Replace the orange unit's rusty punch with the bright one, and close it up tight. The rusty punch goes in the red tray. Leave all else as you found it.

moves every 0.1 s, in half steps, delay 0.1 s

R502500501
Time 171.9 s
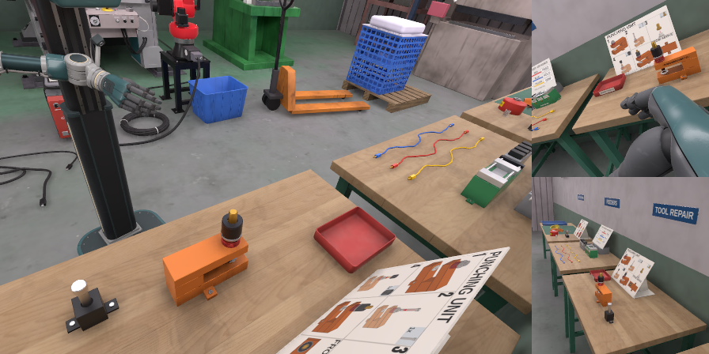C538 R426596454585540535543487411096t515488623i521606624m504606625r487607622l472604602e303568424

B502503499
B509509495
R504502501 B518518489
B528527484
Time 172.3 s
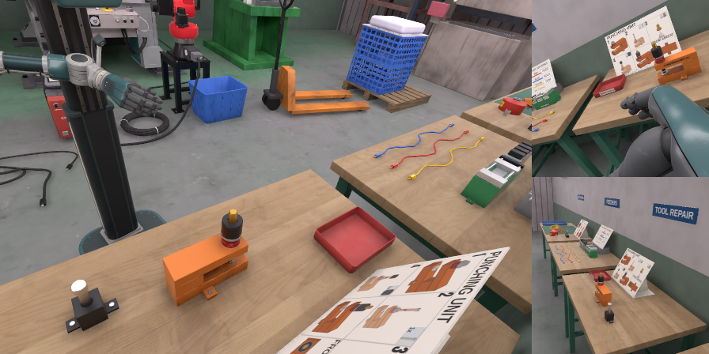C538 R427596454585539534542487410096t515488623i521606624m504606625r487607622l472604602e304568425

B536536480
B542542477
B546546474
B549547472
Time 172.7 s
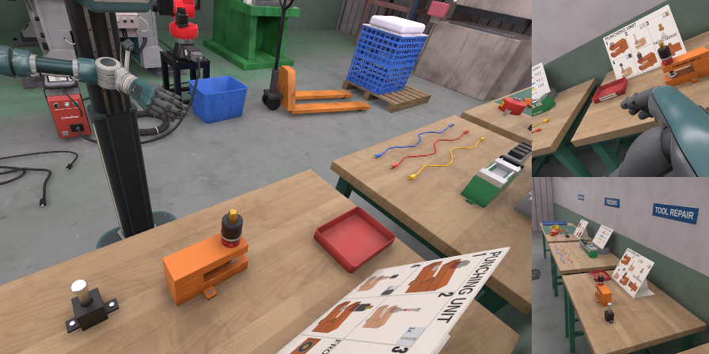C538 R449596451587540529537487408096t515488623i521606624m504606625r487607622l472604602e321569429

B549547472
B547545473
B543542475
B538537478
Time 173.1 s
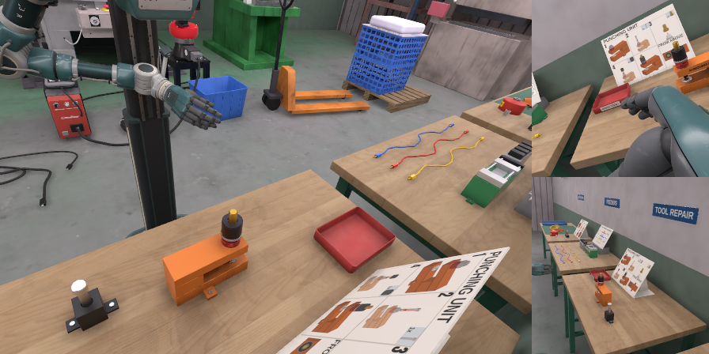C538 R475596445589540522530487405096t515488623i521606624m504606625r487607622l472604602e346568433

B531530483
B522522488
B513513492
hold
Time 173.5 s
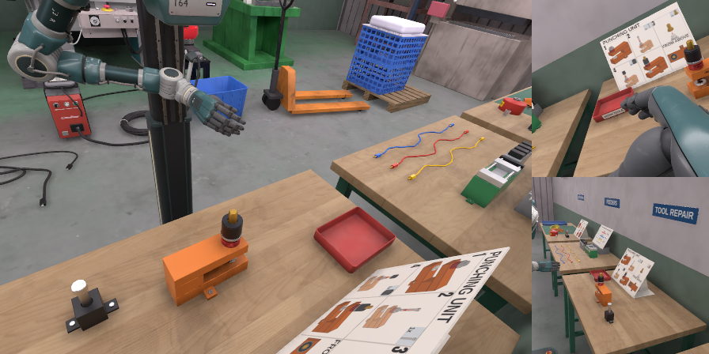C538 R491596441590540518525487404096t515488623i521606624m504606625r487607622l472604602e363568435

hold
hold
hold
hold
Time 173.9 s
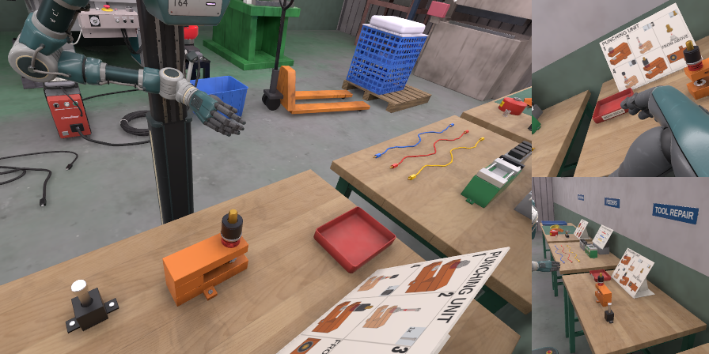C538 R490596441590539518525487404096t515488623i521606624m504606625r487607622l472604602e364568435

hold
hold
hold
hold
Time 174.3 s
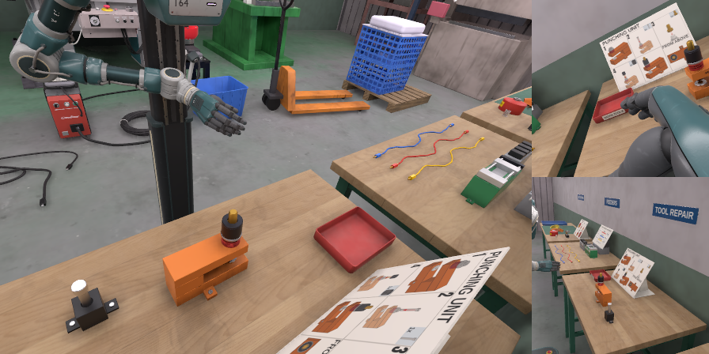C538 R491596441590540518525487404096t515488623i521606624m504606625r487607622l472604602e364568435

hold
Ri501500500r500495501
Rm501500500r500472499l501485506
Ri502500500m502500500r501440477l505454502
Rr502442452l507437477
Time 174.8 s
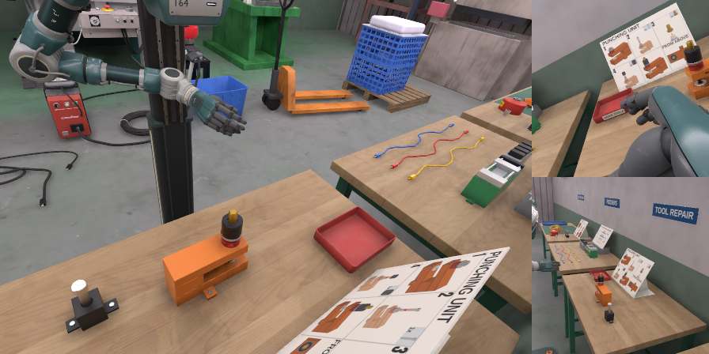C538 R491596441590540518525487404096t515488623i522605624m505606625r487586622l473594607e364568435

Rr505468448l506454454
Rr502494469l504483458
Rr500500490l501499481
Rr500500498l500502495
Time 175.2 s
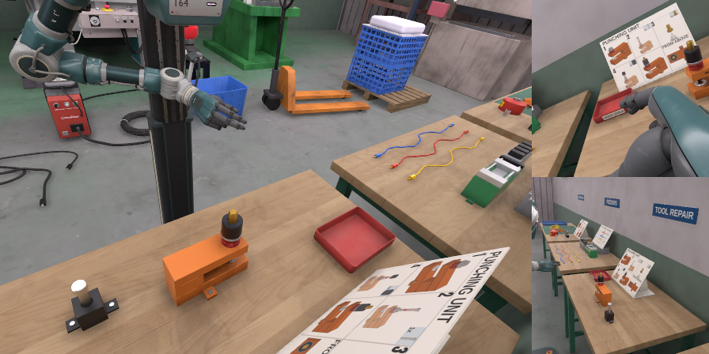C538 R491596441590540518525487404096t515488623i523606624m506606625r490540568l478538563e364568435

R506498502501498498500t500504501i500493501m500496500r500500498l501501497
R515490503503492495500t500510501i500487501m500490500
R530478506505480489500t500511501i501486501m500488500r500500499
R551462511509466480500t500512500i501489500m500488500
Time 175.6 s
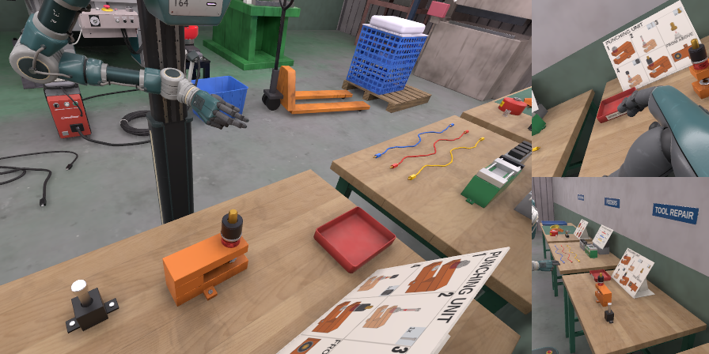C538 R493595441590537522528488405087t515495624i523595626m506599625r490540566l479539560e365569434

R571448517515452471500t500512500i500489500m500488500
R587434521517440465500t500511500i500496500m501489500
R586434520517436468500t500506500i500496500m501495500e585540394
R566448514514438483500t500502500i500499500e591522361
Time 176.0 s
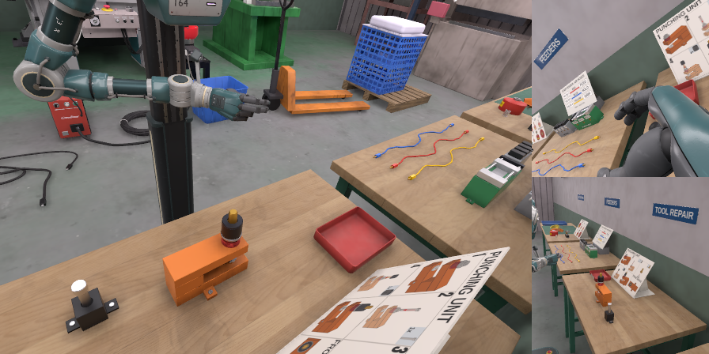C538 R507583446582515555557487419060t515509624i524584626m506585625r490540566l479539560e373575422

R544464511507444497500t500510499i500494499m500496499r500500499l500500499e594496332
R530472509502446504500t500501500i500499500m500499500r500500501l500499500e601470324
R520482506500452510500t500509500i500495500m499494500r500500499l500500499e604446331
R513490502497458515500t500496500i500502500m500500501r500500501l500500501e601428346
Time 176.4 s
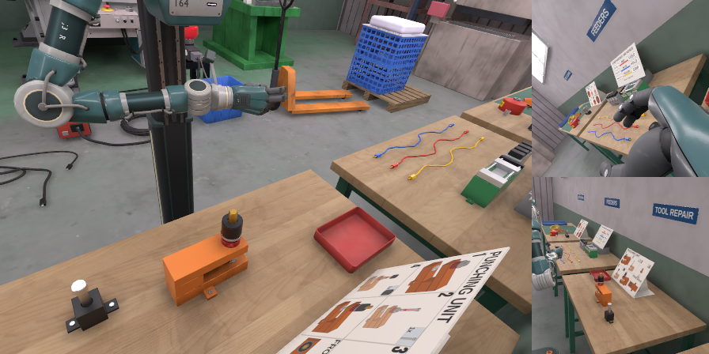C538 R515575449555509583583490445052t515514624i524581625m507582625r490540566l479539559e393576391

R510496500493462517500t500497500m500501500e596416367
R507496500493464517500e593408389
R507496497493464517500
R503500485489470524500
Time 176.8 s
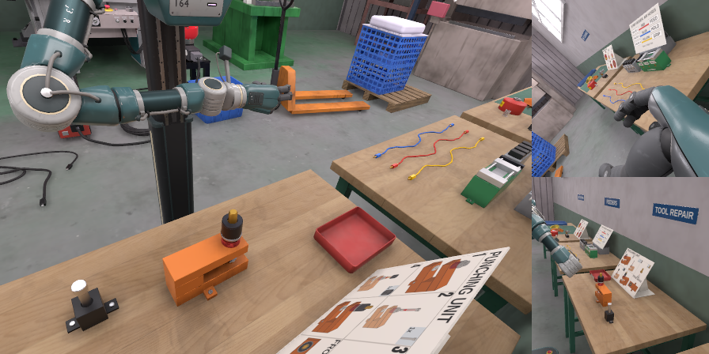C538 R516574449531516594595499469055t515512624i524582625m506582625r490540566l479539560e413561365

R500504471483478532500
R498508460478484536500
R498510457478484536500
R497506452475486536500
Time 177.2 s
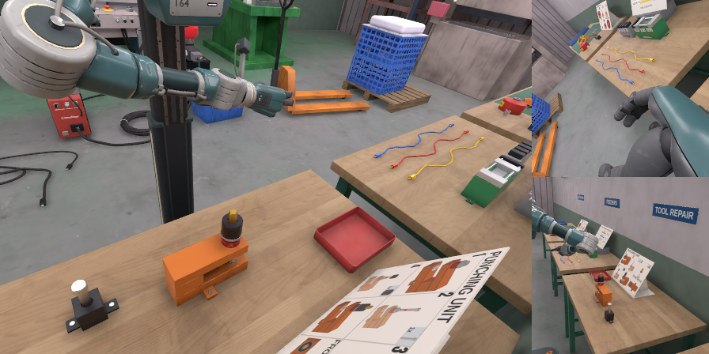C538 R516575442512531594597517482055t515512624i524582625m506583625r490540566l479539560e431533348

R496502439470492540500
R495500426465496544500
R495496416463500547500
R493484401458512547500
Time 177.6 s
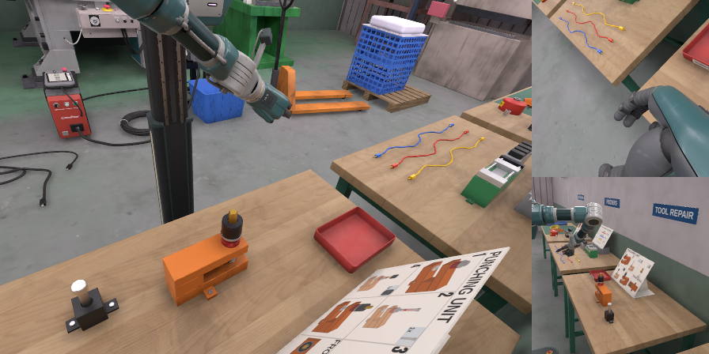C538 R514576428496550587589541481055t515512624i524582625m506583625r490540566l479539560e447497347

R493474393456522540500e537322584
R494472413464522528500
R493478439474516521500
R495484455480512515500e500454532
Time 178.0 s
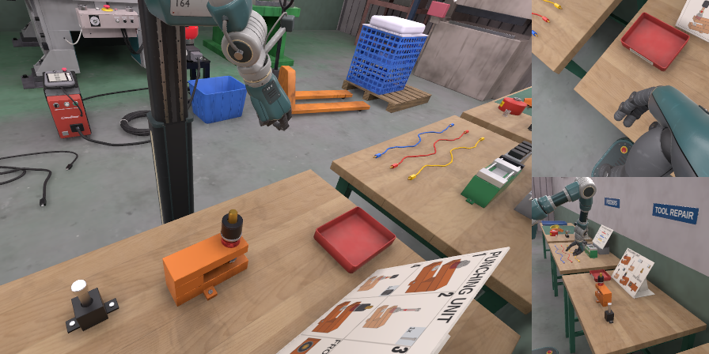C538 R512572409493568573573554457055t515512624i524582625m506583625r490540566l479539560e455463361

R497486459481510514500e491472516
R499484456481512514500e488474514
R493468437473522518500e482456526
R487448413463532523500e471442536
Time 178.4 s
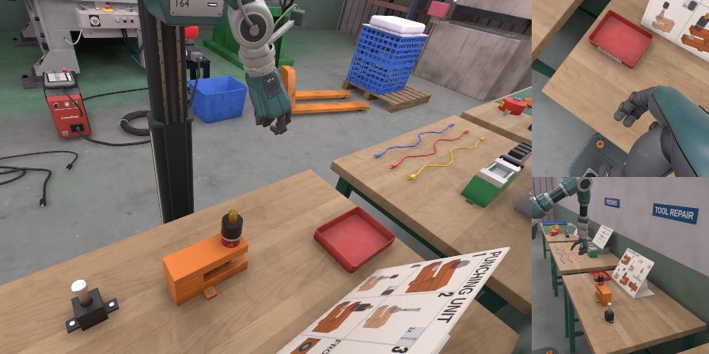C538 R511569399491576565563555444055t515512624i524582625m506583625r490540566l479539560e454454367

R481430400456540521500e458436537
R479420403457542517500e449448528
R476414408458544512500e439460514
R475408413458546508500e434474501
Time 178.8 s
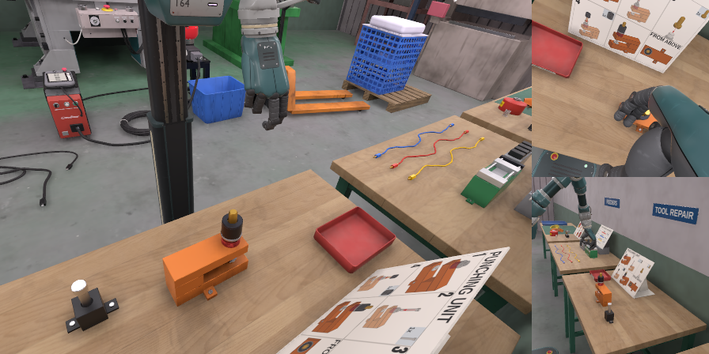C538 R507555378495590543536541416055t515512624i524582625m506583625r490540566l479539560e446442374

R473406416458546505500e436486490
R473408419458544505500e445498484
R478416426462540506500e457510478
R483426437468536505500e469518474
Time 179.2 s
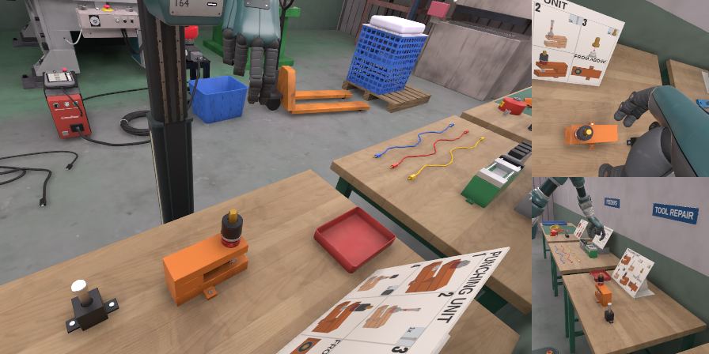C538 R501536359501599515505515401056t515512624i524582625m506583625r490540566l479539560e433438373

R487446455476528503500e482520473
R490466472483518503500e490520476
R495484489e495514482
Re498508492
